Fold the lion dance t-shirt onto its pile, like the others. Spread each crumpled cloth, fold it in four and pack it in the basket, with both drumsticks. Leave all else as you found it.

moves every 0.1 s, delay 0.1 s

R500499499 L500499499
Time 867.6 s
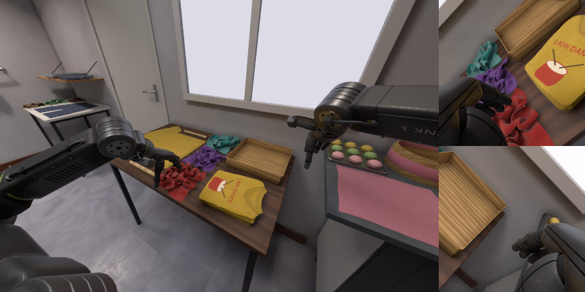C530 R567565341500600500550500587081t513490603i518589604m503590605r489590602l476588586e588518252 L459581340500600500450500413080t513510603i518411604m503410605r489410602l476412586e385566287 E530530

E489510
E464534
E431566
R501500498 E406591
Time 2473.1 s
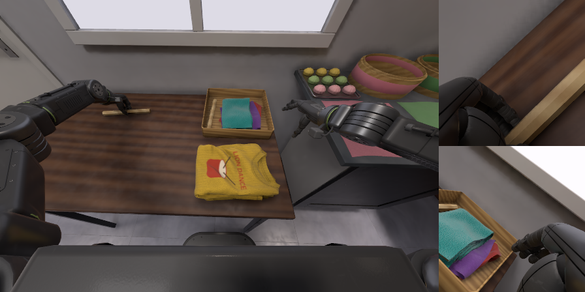C554 R557587335481593531484466593081t512490603i518588605m503589606r489590602l476588586e627555249 L389621387500600500500500400015t512477604i517449606m503449605r489451602l477454592e395559292 E500554

L500496499
L500493499
L501489498
L502484498
L504479497500501500500
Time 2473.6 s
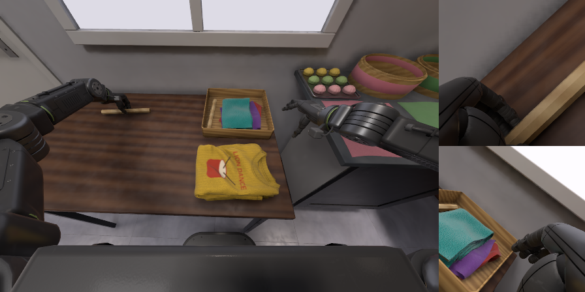C554 R557587335481593531484466593081t512490603i518588605m503589606r489590602l476588586e627555249 L389619387500600500500500400015t512477604i517449606m503449605r489451602l477454592e395558292 E500554

L505475497500502500500
L507472497500503500500
L510473497500504500500
L512476497500505500500t498484495i500509497m500502500
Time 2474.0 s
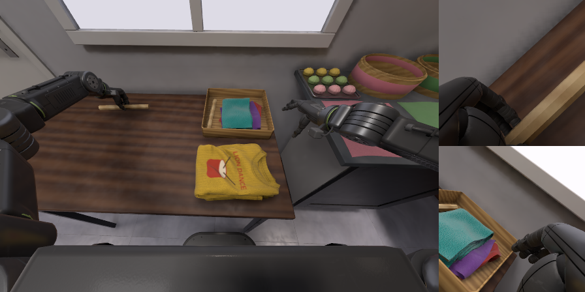C554 R557587335481593531484466593081t512490603i518588605m503589606r489590602l476588586e627555249 L391612387500600500498500400015t512477604i517449606m503449605r489451602l477454592e393554290 E500554

L514480496500507500500
L516482496501508500500
L519484496501510500500
L521485496501512500500
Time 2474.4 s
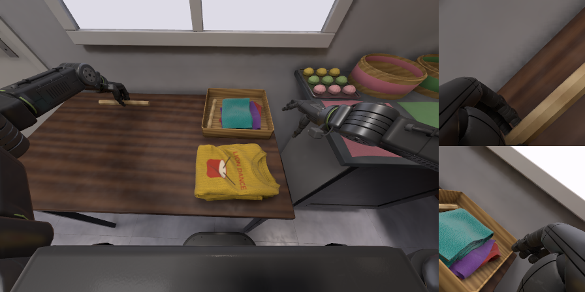C554 R557587335481593531484466593081t512490603i518588605m503589606r489590602l476588586e627555249 L395606386500600500491500400015t512477604i518449606m503449605r489450602l477454592e392552289 E500554

L524486496501514500500
L527487495501516499500
L529488495502518499500
L532488495502519499500e502498502
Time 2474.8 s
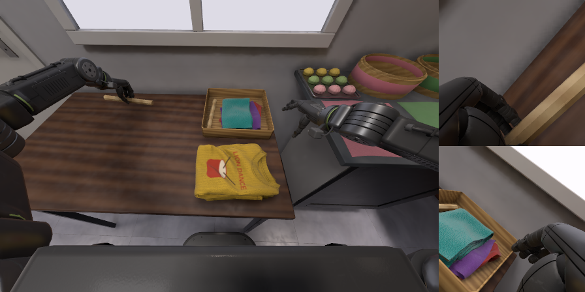C554 R557587335481593531484466593081t512490603i518588605m503589606r489590602l476588586e627555249 L402602385500600502476502403015t512477604i518449606m503449605r489450602l477454592e391550288 E500554

L534489495502521499500e503499502
L536489495502522499500e505500505
L537491495502522499500e506501506
L538492495501522499500e509503510
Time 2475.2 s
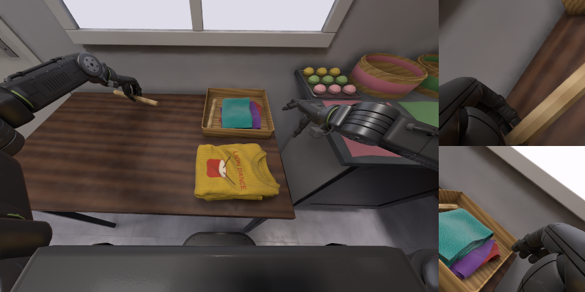C554 R557587335481593531484466593081t512490603i518588605m503589606r489590602l476588586e627555249 L412598384501600504456504410015t512477604i518449606m503449605r489450602l477454592e391550288 E500554

L539493495501522499500e510502509
L540493495500522499500
L540494495500522499500
L540494496500522499500
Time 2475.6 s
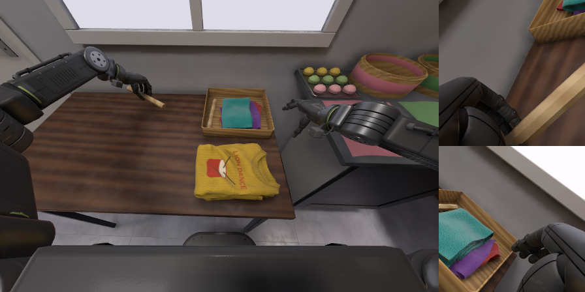C554 R557587335481593531484466593081t512490603i518588605m503589606r489590602l476588586e627555249 L423597383502600504439505421015t512477604i518449606m503449605r489450602l477454592e393550291 E500554

L540494496500521499500t500484496
L541495496500521500500
L541495496500521500500
L542495496500521500500
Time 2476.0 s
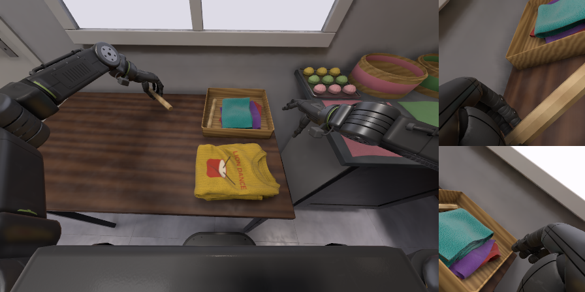C554 R557587335481593531484466593081t512490603i518588605m503589606r489590602l476588586e627555249 L436595382504600503421505439015t512477605i518449606m503449605r489450602l477454592e398551295 E500554

Re500500502 L542496496500521500500e525500517
L542496496500520500500e527500517
L542497496500520500500e529500516
L542496496500519499500e531500517
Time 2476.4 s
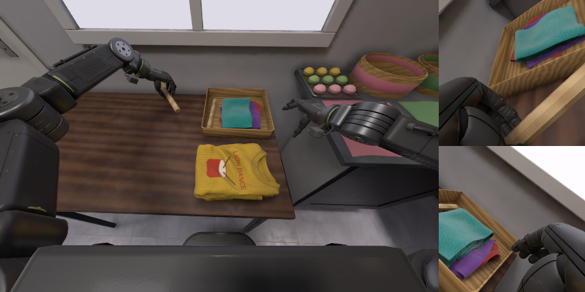C554 R557587335481593531484466593081t512490603i518588605m503589606r489590602l476588586e627555249 L449594381504600502410505457015t512477605i518449606m503449605r489450602l477454592e405551300 E500554

L542497496500519499500
L542498496500518500500
L542498496500518500500
L542499496500517500500
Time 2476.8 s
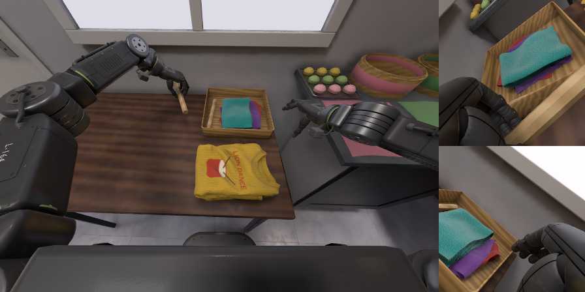C554 R557587335481593531484466593081t512490603i518588605m503589606r489590602l476588586e627555249 L462593380505600501403505476015t512477605i518449606m503449605r489450602l477454592e414551304 E500554

L541499496501516500500
L540501496501515500500
L539503496503514500500
L538505496504514501500
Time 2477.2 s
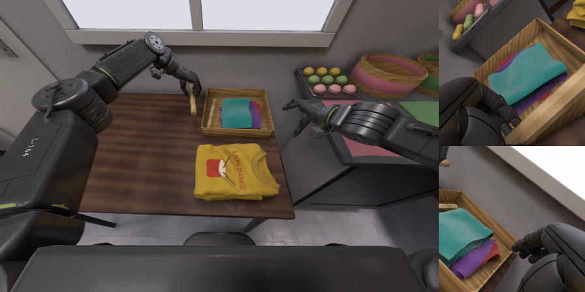C554 R557587335481593531484466593081t512490603i518588605m503589606r489590602l476588586e626555249 L474593379505600501400505493015t512477605i518449606m503449605r489450602l477454592e425552308 E500554

L536508496505513501500
L535509497505512501500
L533509497505510500500
L531509497505509500500
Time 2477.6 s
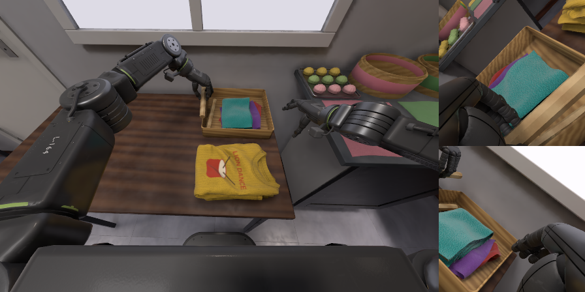C554 R557587335481593531484466593081t512490603i518588605m503589606r489590602l476588586e626555249 L485596378504600505400504507015t512477605i518449606m503449605r489450602l477454592e435553311 E500554

L528508496505509500500
L524507496504508500500
L517505497
L509502498502503500500
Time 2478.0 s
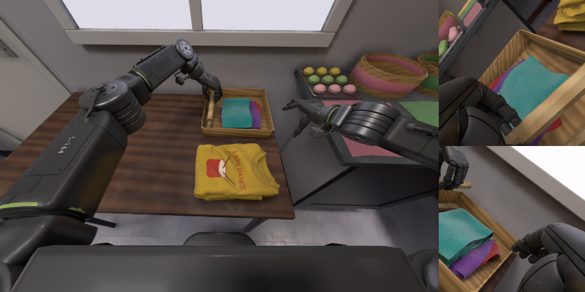C554 R557587335481593531484466593081t512490603i518588605m503589606r489590602l476588586e626555249 L493598378505600509401504515015t512477605i518449606m503449605r489450602l477454592e442555311 E500554

hold
L500499498
hold
hold
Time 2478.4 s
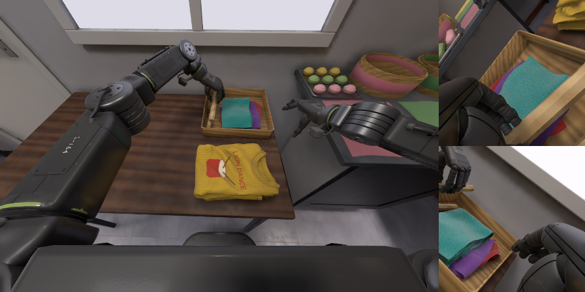C554 R557587335481593531484466593081t512490603i518588605m503589606r489590602l476588586e626555249 L496599378505599510402503518015t512477605i518449606m503449605r489450602l477454592e445555311 E500554

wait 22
Lt501484495i500508498m500503499r501505498
hold
hold
hold
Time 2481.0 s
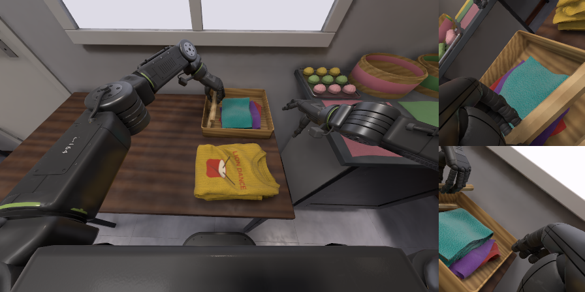C554 R557587335480593531484466593081t512490603i518588605m503589606r489590602l476588586e626555249 L496599378505599510402503518015t513477605i518449606m503449605r489451602l477454592e445555311 E500554

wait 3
L499500498
L499502498
L500504498
L500506498
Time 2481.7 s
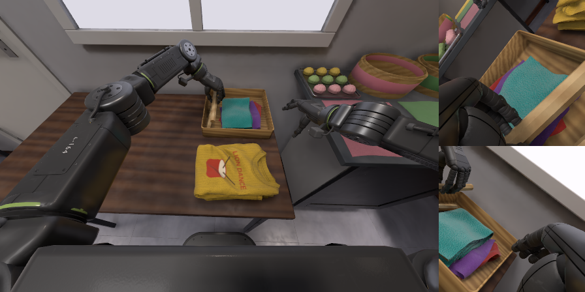C554 R557587335480593531484466593081t512490603i518588605m503589606r489590602l476588586e626555249 L496599378505599510402503518015t513477605i518448606m503449605r489451602l477454592e445555311 E500554

L500507498
L500507498
L500507498
L500507498t498485495i499509497
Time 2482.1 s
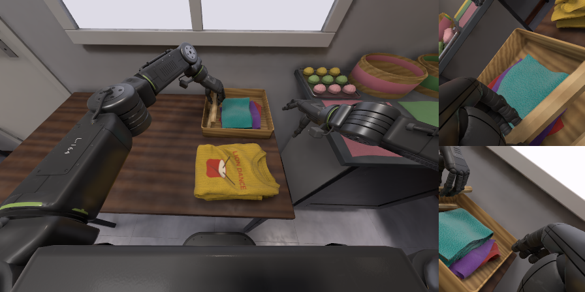C554 R557587335480593531484466593081t512490603i518588605m503589606r489590602l476588586e626555249 L496602378505599510402503518015t513477605i518448606m503449605r489451602l477454592e445557311 E500554

L500507498
L500507498
L500507498
L499507498
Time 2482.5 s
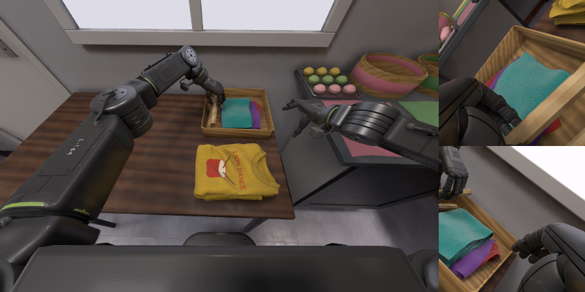C554 R557587335481593531484466593081t512490603i518588605m503589606r489590602l476588586e626555249 L496604378505599510402503518015t512477604i518449606m503449605r489451602l477454592e446558311 E500554

L499507498
L499507498
L500507498
L500507498
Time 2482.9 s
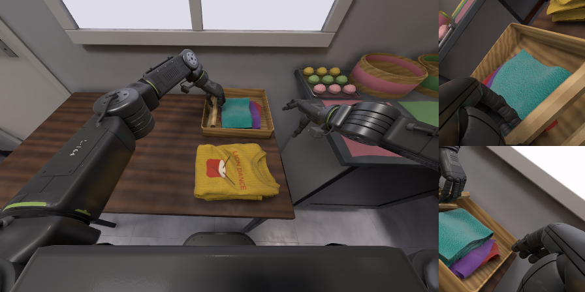C554 R557587335481593531484466593081t512490603i518588605m503589606r489590602l476588586e626555249 L496606378505599510402503518015t512477604i518449606m503449605r489451602l477454592e446559311 E500554

L500507498
L499508498
L499508498
L499508498
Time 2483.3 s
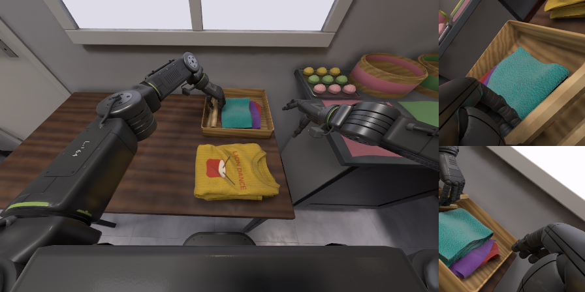C554 R557587335480593531484466593081t512490603i518588605m503589606r489590602l476588586e626555249 L497609378505599510402503518015t512477604i518449606m503449605r489451602l477454592e447560311 E500554

L499507498
L499507498
L499507498
L499507498
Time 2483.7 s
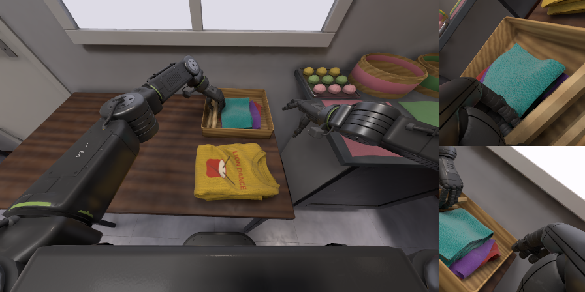C554 R557587335481593531484466593081t512490603i518588605m503589606r489590602l476588586e626555249 L496611378505599510402503518015t512477604i518449606m503449605r489451602l477454592e448562311 E500554

L499507498
L499506498
hold
Lt502483495i499512496m501504498r500502499l500501500
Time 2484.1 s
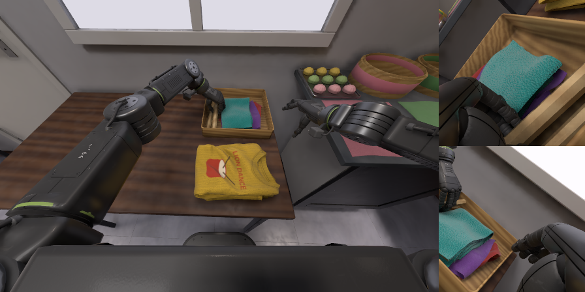C554 R557587335481593531484466593081t512490603i518588605m503589606r489590602l476588586e626555249 L497614378505599510402503518015t512477604i518449606m503449605r489451602l477454592e449563311 E500554

hold
hold
hold
hold
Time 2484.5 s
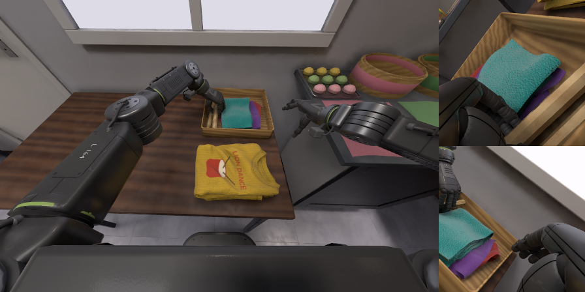C554 R557587335481593531484466593081t512490603i518588605m503589606r489590602l476588586e626555249 L496615378505599510402503518015t513477605i517449606m504450605r489451602l477455592e450563311 E500554

L498499497
hold
L497500497
hold
hold
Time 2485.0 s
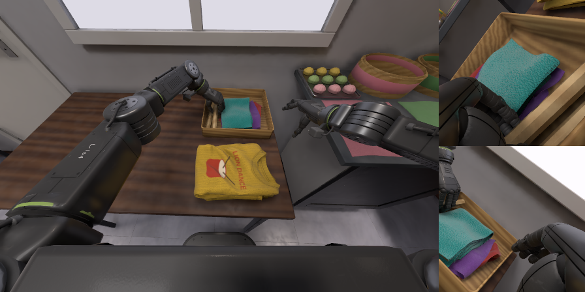C554 R557587335480593531484466593081t512490603i518588605m503589606r489590602l476588586e626555249 L496615378505599510402503518015t513477605i517449606m504450605r489451602l477455592e449563311 E500554

L499499498
hold
hold
hold
hold
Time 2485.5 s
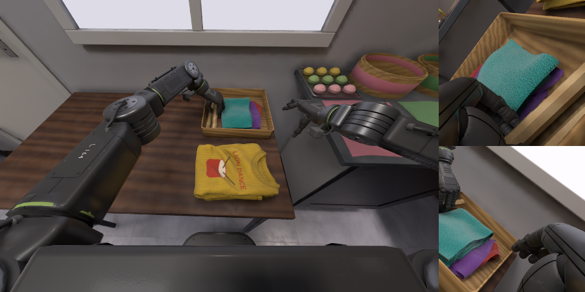C554 R557587335480593531484466593081t512490603i518588605m503589606r489590602l476588586e626555249 L496615378505599510402503518015t513477605i517449606m504450605r489451602l477455592e449563311 E500554

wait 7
Li500511496r501501500
Lt501487496i500507497m500501499r501499500l499497500
Lt500496499i501499499m500496500r500495500l499492500
Lt500502500i500494499m500493500r500496500l500489500
Lt500503500i500494499m500493500r500495500l500491500
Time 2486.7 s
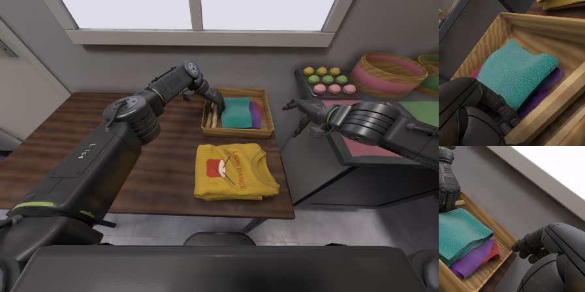C554 R557587335481593531484466593081t512490603i518588605m503589606r489590602l476588586e626555249 L496615378505599510402503518016t513477604i517448606m504448605r490449602l476452592e449563311 E500554

Lt500504500i500495499r500495500l500492500
Lt500502500i500497500m500498500l500495500
hold
Li500500501r500499500
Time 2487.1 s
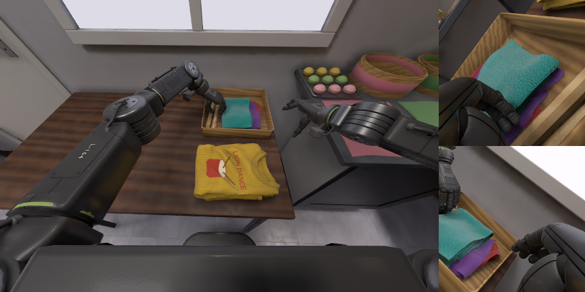C554 R557587335480593531484466593081t512490603i518588605m503589606r489590602l476588586e626555249 L496615378505599510402503518025t513479604i518441605m504441605r490443602l476441592e449563311 E500554

L499498498
Li500501500
L498497498
hold
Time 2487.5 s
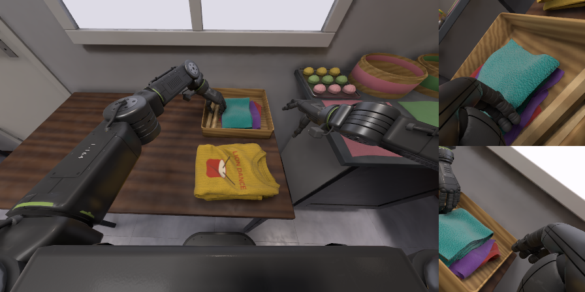C554 R557587335480593531484466593081t512490603i518588605m503589606r489590602l476588586e626555249 L496614378505599510402503518025t513480604i517441606m504441605r489442602l477440592e449563311 E500554

hold
L499498498
L498497498
L498494498
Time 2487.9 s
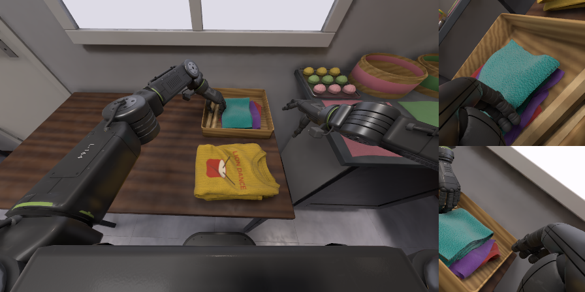C554 R557587335480593531484466593081t512490603i518588605m503589606r489590602l476588586e626555249 L496614378505599510402503518025t513480604i517442605m504441605r489442602l477440592e448563311 E500554

L497490498e496491501
L497485497e495490502
Re500501501 L497480498e495488502
L497475497
